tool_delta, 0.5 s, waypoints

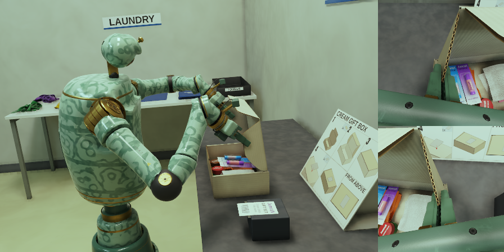R 165 423 1223, 69 69 22, 33 -4 -94, 3. L 159 420 1593, 69 69 -20, -30 3 -95, 3. Base. Camera 638, -2 27 96, 100 8 0

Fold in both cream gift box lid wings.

R497484500482504520502 L496516503518504480501 B500500500
